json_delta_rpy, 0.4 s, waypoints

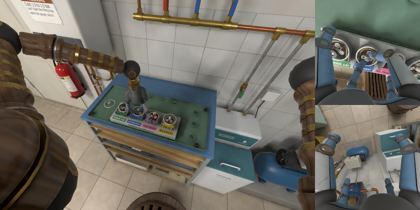R 516 -705 259, 0 0 -100, 84 54 0, 195, tips 0 -110 179, 109 0 179, 0 109 179, -109 0 179. L 566 301 83, 0 0 -100, 87 -50 0, 21, tips 0 21 178, 120 0 175, 0 -20 178, -121 0 175. Base. Camera 112 25 709, 63 21 -75, 32 -95 0

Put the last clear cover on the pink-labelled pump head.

{"right": {"position": {"x": 0.0, "y": -0.2, "z": -0.1}, "middle": {"middle_x": 0.0, "middle_y": -0.1, "middle_z": 0.0}}, "left": {"position": {"x": 0.1, "y": 3.3, "z": 9.6}, "grip": 0.13, "thumb": {"thumb_x": 0.0, "thumb_y": 1.6, "thumb_z": 1.0}, "index": {"index_x": 24.5, "index_y": 0.0, "index_z": -15.7}, "middle": {"middle_x": 0.0, "middle_y": -2.4, "middle_z": 1.0}, "ring": {"ring_x": -22.0, "ring_y": 0.0, "ring_z": -15.5}}, "base": {"forward": 0.1, "left": 0.0, "turn_left": 0.0}}
